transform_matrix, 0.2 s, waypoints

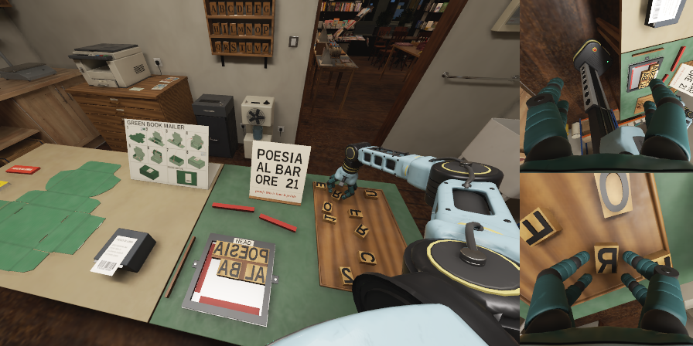R 432 -570 49, 0 1 -100, 88 48 0, 43, tips 18 -30 131, 19 30 131, -19 30 131, -19 -30 131. L 245 432 350, 0 -39 -92, 72 -64 27, 112, tips 19 66 131, 19 -66 131, -19 -66 131, -19 66 131. Base. Camera 126 -35 654, 65 -30 -70, -42 -91 0
right matrix: -0.476 0.880 -0.002 0.432 0.879 0.476 0.006 -0.570 0.006 0.001 -1.000 0.049; gripper: 0.043; thumb: 0.018 -0.030 0.131; index: 0.019 0.030 0.131; middle: -0.019 0.030 0.131; ring: -0.019 -0.030 0.131
left matrix: 0.695 0.719 -0.002 0.245 0.661 -0.641 -0.390 0.432 -0.282 0.270 -0.921 0.350; gripper: 0.112; thumb: 0.019 0.066 0.131; index: 0.019 -0.066 0.131; middle: -0.019 -0.066 0.131; ring: -0.019 0.066 0.131
base: 0.000 0.000 0.000

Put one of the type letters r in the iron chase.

right matrix: -0.475 0.880 -0.001 0.432 0.880 0.475 0.005 -0.569 0.005 0.001 -1.000 0.034; gripper: 0.033; thumb: 0.019 -0.024 0.130; index: 0.019 0.025 0.131; middle: -0.019 0.025 0.131; ring: -0.019 -0.025 0.131
left matrix: 0.695 0.719 -0.002 0.245 0.661 -0.640 -0.392 0.432 -0.283 0.271 -0.920 0.350
